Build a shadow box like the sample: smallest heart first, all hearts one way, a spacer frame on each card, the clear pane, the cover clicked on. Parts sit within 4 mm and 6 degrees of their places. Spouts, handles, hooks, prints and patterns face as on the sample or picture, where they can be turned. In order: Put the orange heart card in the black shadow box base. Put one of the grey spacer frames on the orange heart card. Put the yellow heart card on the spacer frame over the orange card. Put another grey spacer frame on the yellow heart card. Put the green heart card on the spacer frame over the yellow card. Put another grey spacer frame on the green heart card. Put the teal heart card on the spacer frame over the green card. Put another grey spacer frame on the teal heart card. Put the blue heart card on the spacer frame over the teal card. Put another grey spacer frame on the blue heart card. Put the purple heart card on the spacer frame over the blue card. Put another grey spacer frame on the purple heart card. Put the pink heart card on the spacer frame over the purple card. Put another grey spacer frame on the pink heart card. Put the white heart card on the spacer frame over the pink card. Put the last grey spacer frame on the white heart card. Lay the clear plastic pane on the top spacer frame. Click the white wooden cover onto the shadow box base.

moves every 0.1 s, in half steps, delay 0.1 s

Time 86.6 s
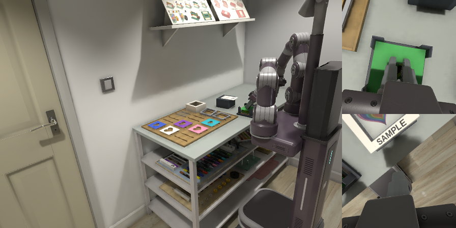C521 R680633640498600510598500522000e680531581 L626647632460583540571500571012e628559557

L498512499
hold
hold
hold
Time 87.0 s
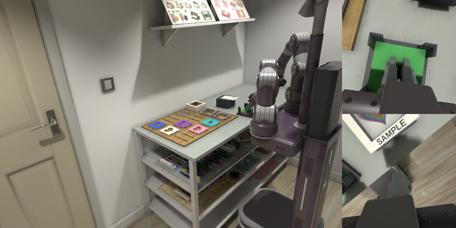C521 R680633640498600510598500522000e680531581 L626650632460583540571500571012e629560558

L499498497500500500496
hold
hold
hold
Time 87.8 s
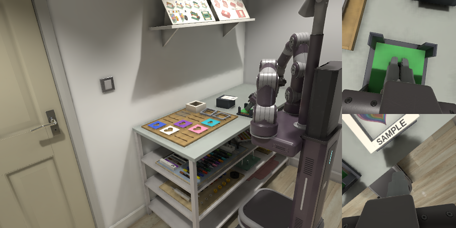C521 R680633640498600510598500522000e680531581 L626650632460583540571500571007e629560557

L498484499
L498466499
L498448499
L497440498
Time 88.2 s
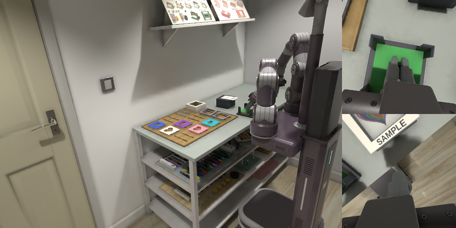C521 R680633640498600510598500522000e680531581 L626647632460583540571500571007e628559556

L481450493498500499500
L459466486495500497500
L431484478494502494500
L409496471491504492500
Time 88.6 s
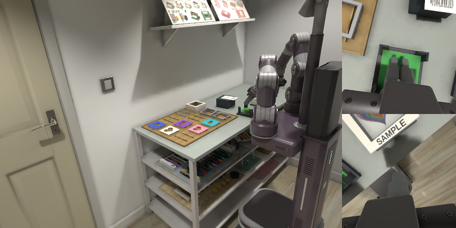C521 R680633640498600510598500522000e680531581 L620636630462584539571500570007e622551551

L400504468491506492500
L400508468491504492500
L403512467491504492500
L406514469490504494500
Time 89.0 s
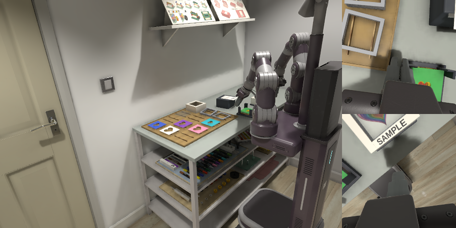C521 R680633640498600510598500522000e680531582 L600638624469589535574499568007e611547547

L408516470490504494500
L409518471490504494500
L413518473492504495500
L420516473492502495500
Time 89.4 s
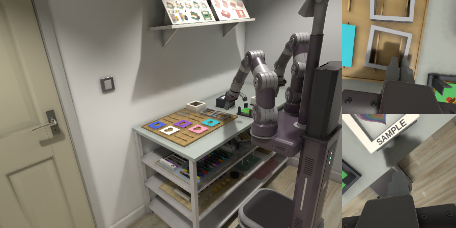C521 R680633640498600510598500522000e680531582 L581642618475592529576500565007e602546547

L436512478493502496500
L454508483495502497500
L471504489
L483502494
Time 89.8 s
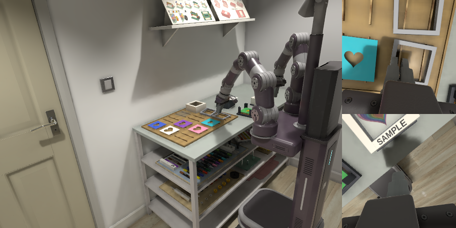C521 R680633640498600510598500522000e680531582 L569644614479594526577500564007e597546548

L492502495500500500500
hold
hold
hold
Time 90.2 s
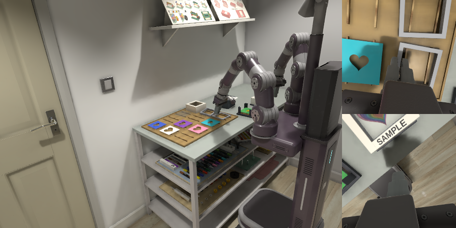C521 R680633640498600510598500522000e680531582 L567645614479594526577500564007e596547548

L500498500
L500498500500500500513
L501504498
L501512498
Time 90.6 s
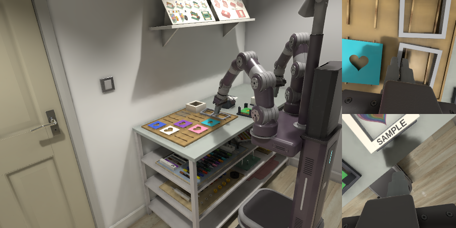C521 R680633640498600510598500522000e680531582 L567645614479594526577500564007e596547548

L499516497
L498516499
L498516499500500500500
L501516498
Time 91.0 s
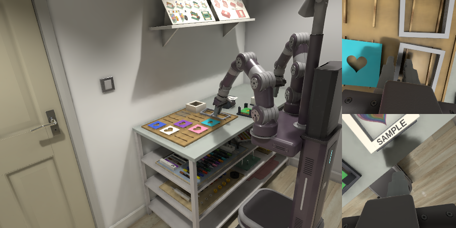C521 R680633640498600510598500522000e680531582 L567648614479594525577500564020e596548550

L501514498
L501512498
hold
hold
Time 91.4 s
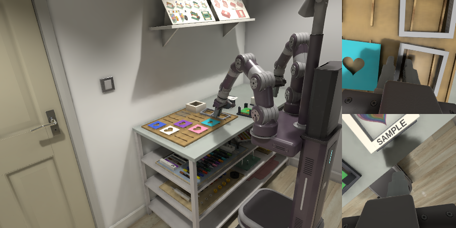C521 R680633640498600510598500522000e680531582 L567651614479594525577500564020e595550551

L499498497500500500500
hold
hold
L501498498500500500488
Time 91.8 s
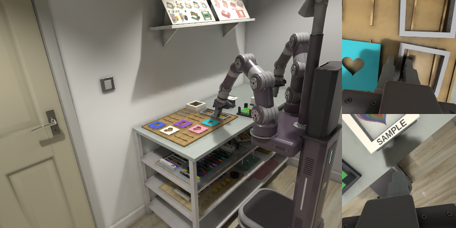C521 R680633640498600510598500522000e680531582 L567652614479595525577500564020e595550551

hold
hold
hold
hold
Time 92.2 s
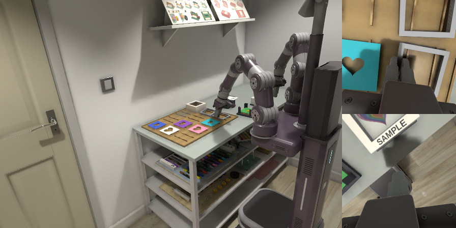C521 R680633640498600510598500522000e680531582 L567652614479595525577500564008e595550551

hold
L499496497
L499492497
L498482499
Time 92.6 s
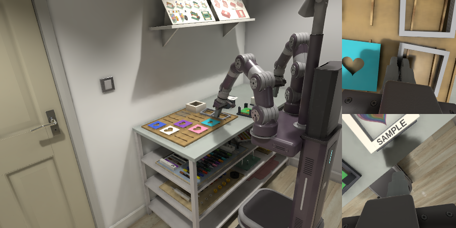C521 R680633640498600510598500522000e680531582 L567651614479595525577500564008e595550551

L501472498
L501474498
hold
hold
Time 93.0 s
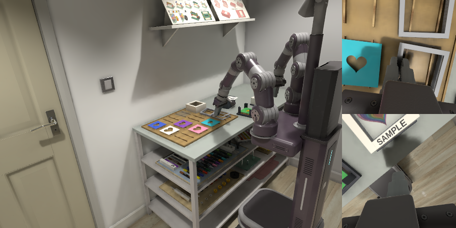C521 R680633640498600510598500522000e680531582 L567647614479595525577500564008e596548549

L498498499
hold
hold
hold
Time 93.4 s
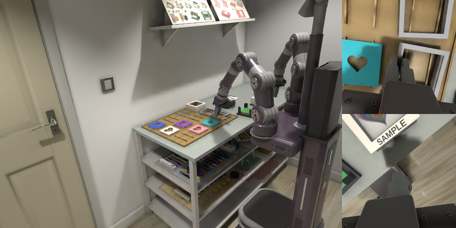C521 R680633640498600510598500522000e680531582 L567647614479595525577500564008e596548549

hold
L508488498
L519474500
L546462503500498500500
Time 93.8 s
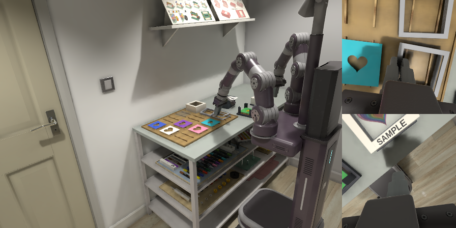C521 R680633640498600510598500522000e680531582 L568646614479595525577500564008e596547549

L573460504500494500500
L590464507500494500500
L597472507500494500500
L600482506501494498500
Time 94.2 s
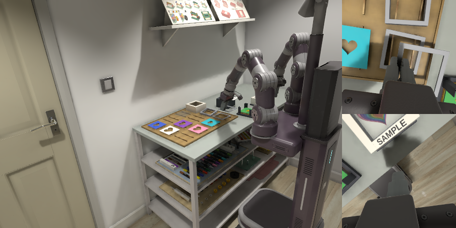C521 R680633640498600510598500522000e680531582 L583638616478594524575501566008e605544545

L602490507501494498500
L596496509501494498500
L586498507500496500500
L566500504
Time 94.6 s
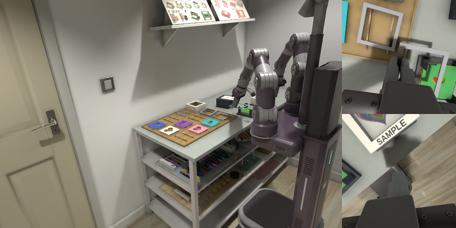C521 R680633640498600510598500522000e680531582 L601636617477594524572500569008e611544546

L548500502501498498500
L531500500
L519498500
L508498498498500499500
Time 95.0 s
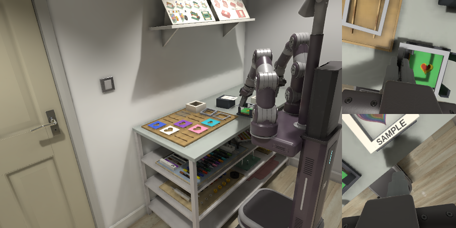C521 R680633640498600510598500522000e680531582 L612636618476594524571500571008e616545547

hold
hold
hold
hold
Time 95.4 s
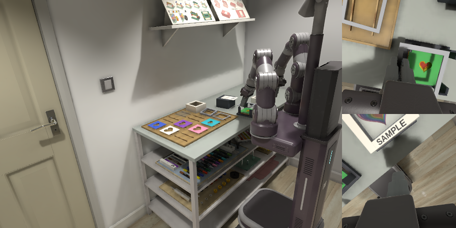C521 R680633640498600510598500522000e680531582 L613636618477594523571500571008e616545547

hold
L509500508
L518502516500498500500
L527508522
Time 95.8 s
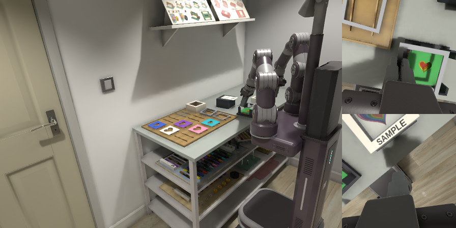C521 R680633640498600510598500522000e680531582 L614636619477594523571500571008e617546549

L528516523
L521522516
L507524507
L500528500
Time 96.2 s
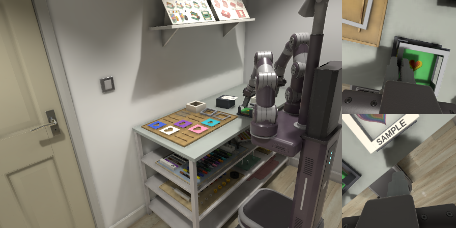C521 R680633640498600510598500522000e680531582 L619639623476595522570501571008e619549553

L498534496
L499534497
L499528497
L499520497
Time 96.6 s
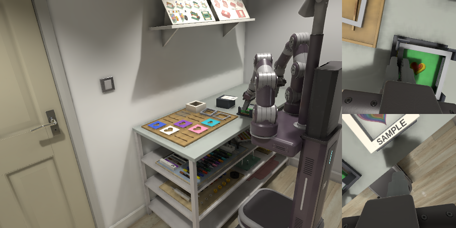C521 R680633640498600510598500522000e680531581 L619647624476595523570500571008e620552556

L499512497
hold
hold
hold
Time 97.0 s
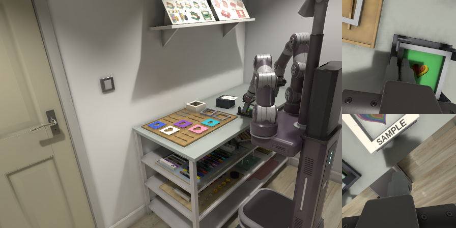C521 R680633640498600510598500522000e680531581 L619649624476594523570500571008e620553557

L498498499500500500509
hold
hold
L501498498
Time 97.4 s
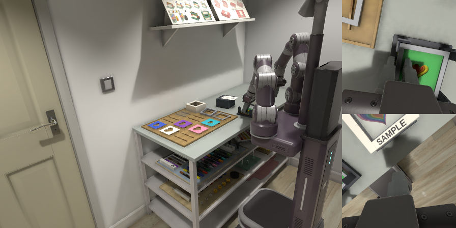C521 R680633640498600510598500522000e680531581 L619649624476594523570501571017e620553557

hold
hold
hold
L499484497
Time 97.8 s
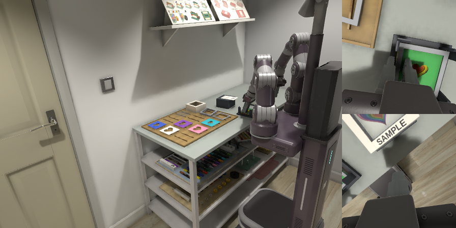C521 R680633640498600510598500522000e680531581 L619649624476594523570501571017e620553557

L499468497
L498450499
L495444497
L478454491
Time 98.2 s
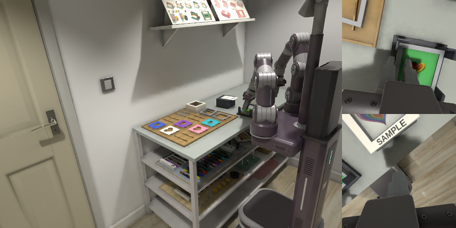C521 R680633640498600510598500522000e680531582 L619642624476594523570500571017e619549553

L457474482
L431492475502502501500
L410504467
L399510462502502501500
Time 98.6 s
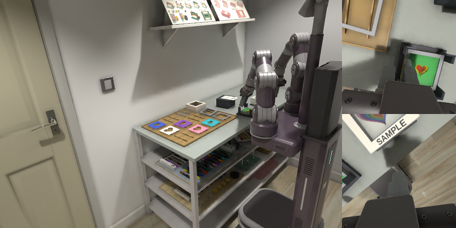C521 R680633640498600510598500522000e680531582 L609638620477594524571500570017e613545548

L397512461502502504500
L399514462502502504500
L401514461501502503500
L403514463501502503500
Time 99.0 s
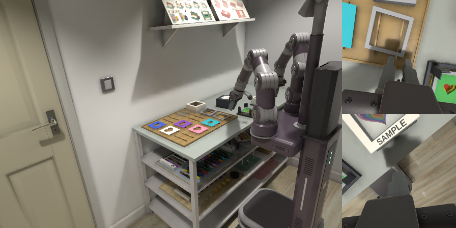C521 R680633640498600510598500522000e680531582 L590640613476594525572500569017e607544544

L406514465501502503500
L408514466502502501500
L410514467502502501500
L415512470502502504500
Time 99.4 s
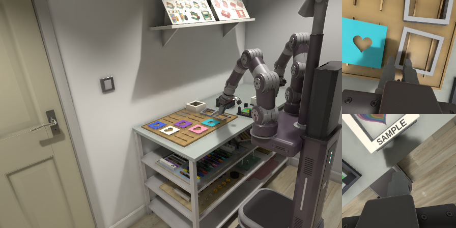C521 R680633640498600510598500522000e680531582 L568644605476593527573499568017e597543541

L425510472
L441506477
L456504484
L471504489
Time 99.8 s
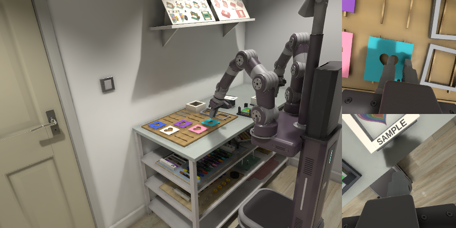C521 R680633640498600510598500522000e680531582 L556646601475593528574500567017e592544541

L483502494502502501500
hold
L498498496
L499498497
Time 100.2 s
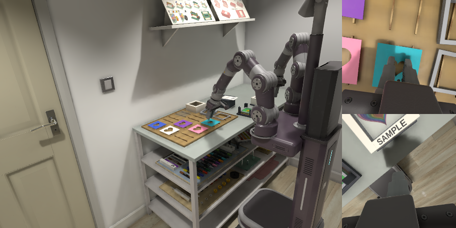C521 R680633640498600510598500522000e680531582 L551647599475593529575499566017e590544541

hold
L501500498500498500493
L501504498
L501508498
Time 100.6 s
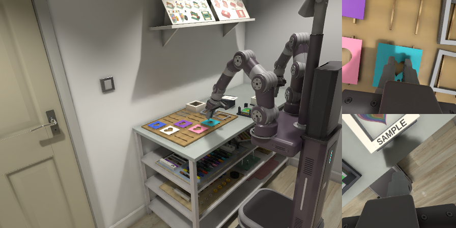C521 R680633640498600510598500522000e680531582 L551647599475593528574500567010e590544541

L503510499
L504512498500498500500
L502512497
L501512498
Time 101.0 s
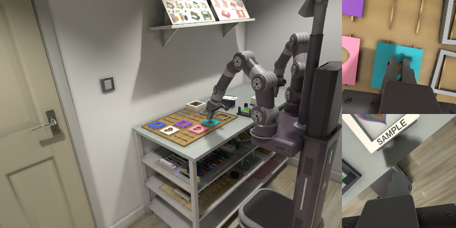C521 R680633640498600510598500522000e680531582 L552649599475593528574500567010e590545542

L500512500
L501512498
L501512498
L501510498
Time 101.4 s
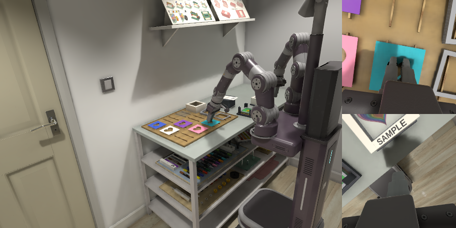C521 R680633640498600510598500522000e680531582 L552652599475593528574500568010e589547543

L501506498
hold
hold
hold
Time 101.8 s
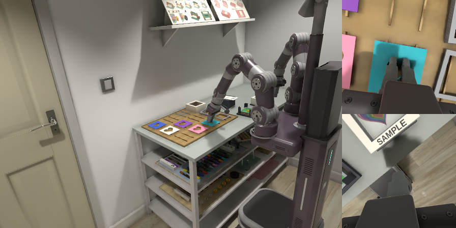C521 R680633640498600510598500522000e680531582 L552653599475593528574500568010e589548544

hold
hold
L498498499500500500509
hold
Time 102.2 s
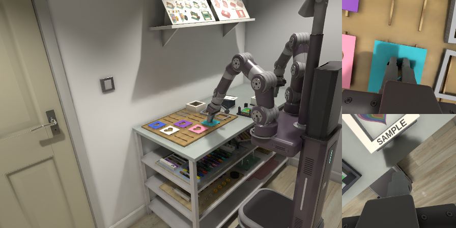C521 R680633640498600510598500522000e680531582 L552653599475593528574500568012e589548544

hold
hold
hold
hold
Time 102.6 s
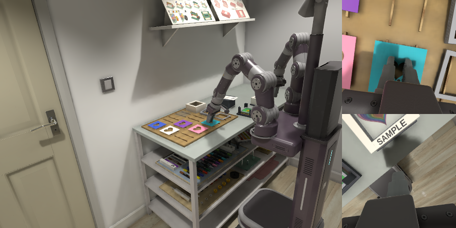C521 R680633640498600510598500522000e680531582 L552653599475593528574500568018e589548544

hold
L501486498
L506474499
L524466508
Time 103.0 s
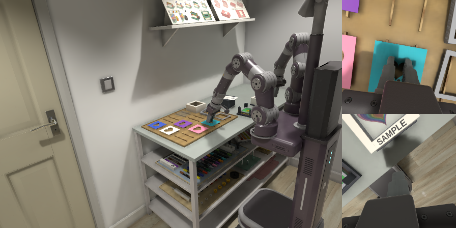C521 R680633640498600510598500522000e680531582 L552652599475593528574500568018e590546542

L546468517
L567468528500498500500
L581472532
L591476536
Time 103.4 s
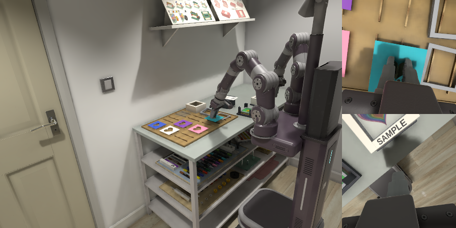C521 R680633640498600510598500522000e680531582 L560646603474593528573500568018e595544541

L593478537500500500500
L594478538500498500500
L597480537
L600482540
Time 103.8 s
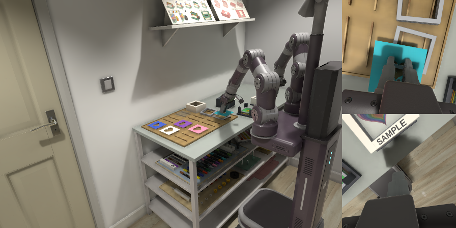C521 R680633640498600510598500522000e680531582 L581641611473592527572501569018e605544543

L604482542501500498500
L605486543501498498500
L604490542
L596494539
